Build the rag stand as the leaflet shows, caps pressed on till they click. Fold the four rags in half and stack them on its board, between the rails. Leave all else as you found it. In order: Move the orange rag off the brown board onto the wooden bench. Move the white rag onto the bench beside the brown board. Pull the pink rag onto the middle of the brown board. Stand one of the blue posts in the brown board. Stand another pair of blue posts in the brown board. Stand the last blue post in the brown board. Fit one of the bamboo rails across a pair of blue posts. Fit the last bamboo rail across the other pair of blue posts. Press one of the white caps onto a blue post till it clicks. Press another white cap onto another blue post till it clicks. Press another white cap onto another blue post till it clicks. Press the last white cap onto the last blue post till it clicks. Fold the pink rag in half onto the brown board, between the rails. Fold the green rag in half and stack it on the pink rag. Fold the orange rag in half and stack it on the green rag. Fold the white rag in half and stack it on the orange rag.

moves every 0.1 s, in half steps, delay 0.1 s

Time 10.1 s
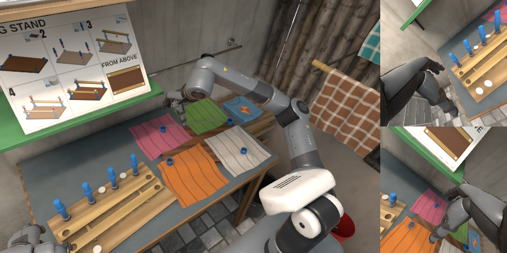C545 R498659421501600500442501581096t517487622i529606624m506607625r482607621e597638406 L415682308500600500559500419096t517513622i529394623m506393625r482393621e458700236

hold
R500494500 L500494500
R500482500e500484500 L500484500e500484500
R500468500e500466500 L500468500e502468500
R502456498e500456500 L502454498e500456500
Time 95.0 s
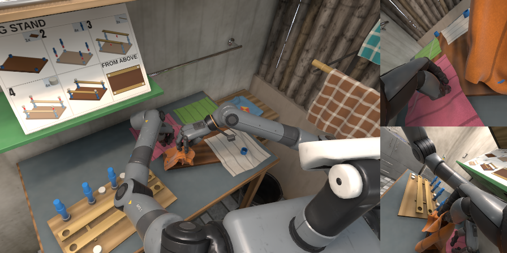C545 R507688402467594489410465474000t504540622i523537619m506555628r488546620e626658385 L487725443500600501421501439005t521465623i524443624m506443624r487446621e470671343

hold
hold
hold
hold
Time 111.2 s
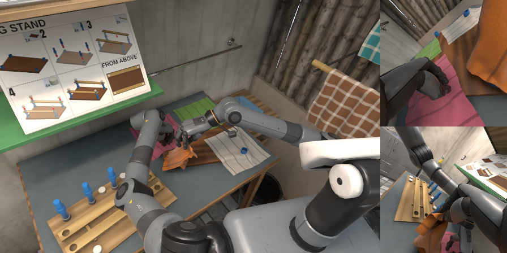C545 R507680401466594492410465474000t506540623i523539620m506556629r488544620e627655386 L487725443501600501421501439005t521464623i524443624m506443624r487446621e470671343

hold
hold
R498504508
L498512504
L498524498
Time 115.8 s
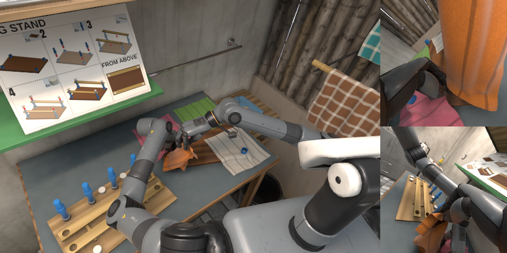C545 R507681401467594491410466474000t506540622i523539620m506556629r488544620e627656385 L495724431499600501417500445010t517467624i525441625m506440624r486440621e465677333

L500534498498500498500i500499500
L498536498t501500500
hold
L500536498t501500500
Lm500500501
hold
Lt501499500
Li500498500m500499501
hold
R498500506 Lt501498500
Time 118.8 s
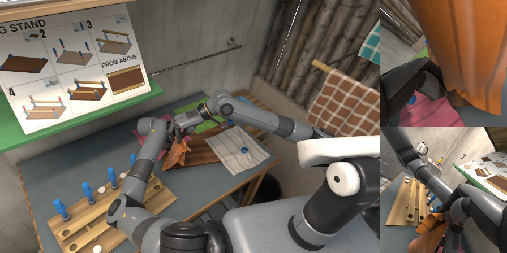C545 R500675404468594491409467475000t506540623i523539620m506555629r488544620e619652388 L496724432499600501417500445012t517468624i525440624m506438625r486440621e466677333

R498470502 Lt497500500m500499501
R500472502 Lt497499500
L500536496m500500501
hold
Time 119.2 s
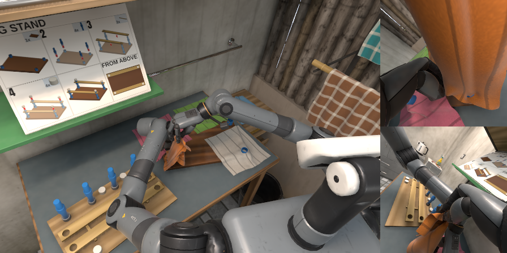C545 R500674404468594490409467475000t506540623i523539620m506555629r488544620e619652388 L496724432500600501417500445012t517468624i525440624m506438625r486440621e466678333

Lm500500501
Lt497498500m500500501
Lm500501501
Lt497497500
R500472502
R500470502
R498466502 Lt496496499m500501500
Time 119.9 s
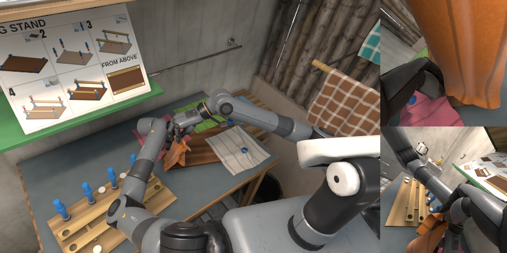C545 R500674404468594490409467475000t506540623i523539620m506555629r488544620e619652388 L496724432500600501417500445012t517468624i525440624m506439625r486440621e466677333

R496464502
R496464500
R498464500 Lt496496499
L498538496t496495499
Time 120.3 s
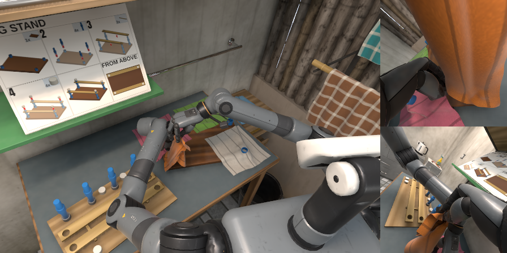C545 R499674404468594490409467475000t506540623i523539620m506555629r488543619e618652388 L496724432500600501417500445012t517468624i525440624m506439625r486440621e466677333

hold
hold
Lt496495498
Lm500502499
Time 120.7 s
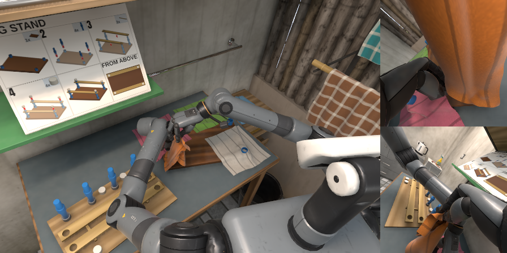C545 R499674404468594490409467475000t506540623i523539620m506555629r488543619e618651388 L496724432500600501417500445011t517468624i525440624m506439625r486440621e466677333

hold
Lt496494498m500502500
hold
R498462502
R498458500 L498536496t496493499m500502500
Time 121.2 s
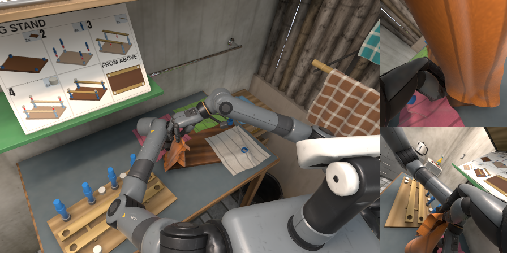C545 R499674404468594490409467475000t506540623i523539620m506555629r488543619e618651388 L496724432500600500417500445011t517468623i525440624m506440624r486440621e466677333

R496458500 Li500499500
R498466502
R500462504
Lt496493498
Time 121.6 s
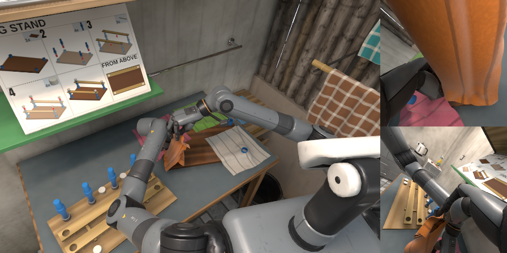C545 R499670403468594491409466475000t506540623i523539621m506555629r488544620e618650389 L496724431499600501417500444011t517467624i525440624m506440625r486440621e466677333

hold
hold
hold
Lt497493498
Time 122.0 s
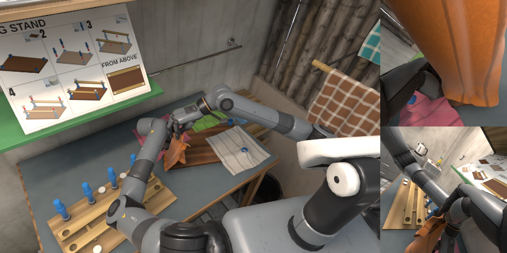C545 R499669404468594491409467475000t506539623i523539621m506555629r488544620e618650389 L496724431499600501417500445011t517467624i525439624m506440625r486440621e466678333

hold
hold
R500472502 Li500501500m500502500
R500468502
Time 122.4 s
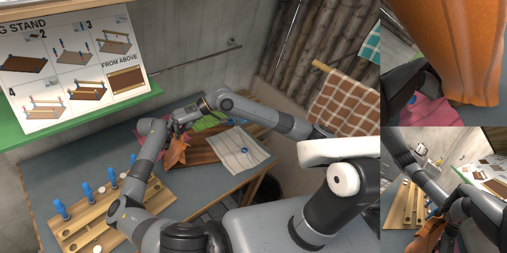C545 R499669404468594491409467475000t506539623i523539621m506555629r488544620e618650389 L496724431499600501417500445011t517467623i525439624m506440624r486440621e466678333

R498466502
R498464502 Lm500502500
hold
hold
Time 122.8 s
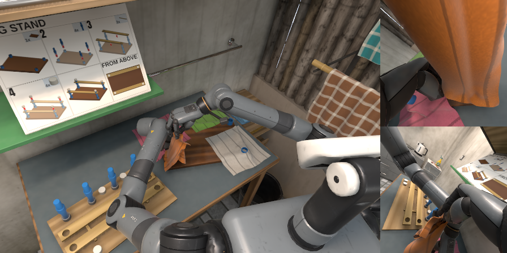C545 R498668404468594490409467475000t506539623i523539621m506555629r488544620e617649389 L496724431500600500417500445010t517467624i525440625m506440624r486440621e466678333

hold
hold
hold
Lm500501500
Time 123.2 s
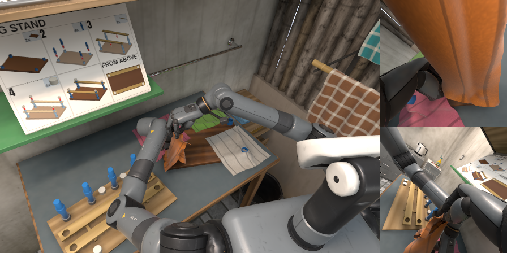C545 R498668404468594490409467475000t506539623i523539621m506555629r488544620e617649389 L496724431500600500417500445010t517467624i525440625m506441624r486440621e466678333

hold
R500466502
R498464500
R498460500 Lt497492499
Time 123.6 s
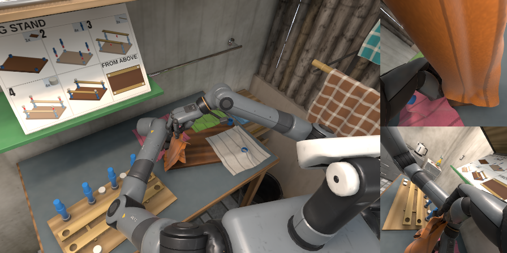C545 R498668404468594490409467475000t506539623i523539621m506555629r488544620e617649389 L496724431500600500417500445010t517467623i525440625m506441624r486440621e466678333

R498458500t514532486 Lm500500501
R498458502
R500506506
R495522512 Lt499494498
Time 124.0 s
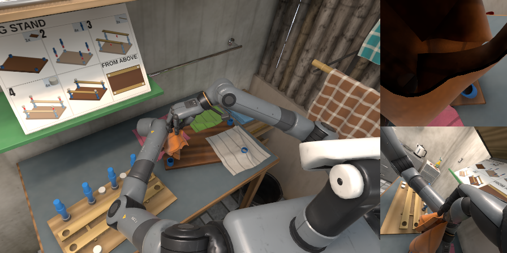C545 R498662402466594492410465474000t506540623i523539621m506555629r488544620e617647389 L495724431499600501417500444008t515465624i525440625m506440625r486440621e466677333

hold
R497506510 Lt500495498
Lm500499500
hold
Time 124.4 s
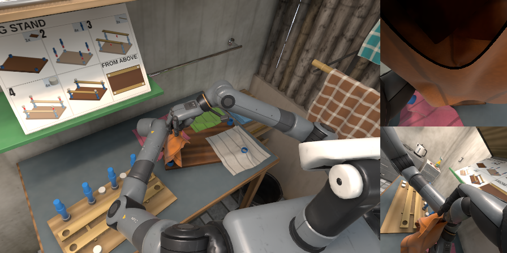C545 R498664403467594492410466474000t506540623i523539621m506555629r488544620e617648389 L496724431499600501417500444008t515466624i525440624m506441625r486440621e466678333

Li500499500
R497504512 Lt500495499
Lt501496499m500498501
hold
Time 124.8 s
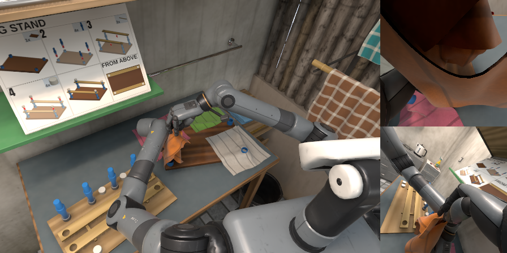C545 R498664403467594492410466474000t506540623i523539621m506555629r488544620e616648389 L495724431499600501417500445009t515466623i525440624m506441624r486440621e466678333

Li500500501
hold
hold
Lt502496500
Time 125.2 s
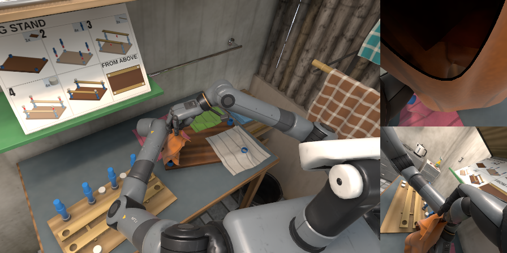C545 R498664403467594492410466474000t506540623i523539621m506555629r488544620e616648389 L496724431500600501417500445009t516466623i525441625m506441624r486440621e466678333

hold
Li500498500
Li500498500m500498501
Lt502497499i500498500
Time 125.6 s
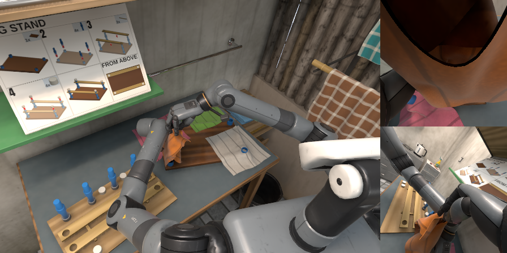C545 R498664403467594492410466474000t506540623i523539621m506555629r488544620e616648389 L496724431500600501417500445009t516466624i525441625m506440624r486440621e466678333

Lm500498501
Lt502498500
hold
Li500498501
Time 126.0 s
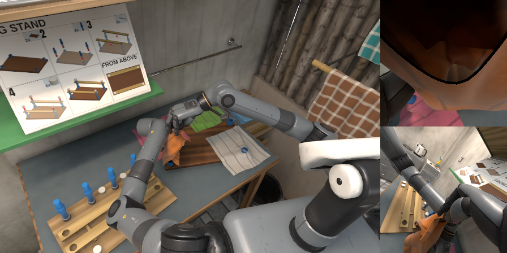C545 R498664403467594492410466474000t506540623i523539621m506555629r488544620e616648389 L495724431499600501417500445009t516466623i525440624m506440624r486440621e466678333

Lt503498500
hold
hold
hold
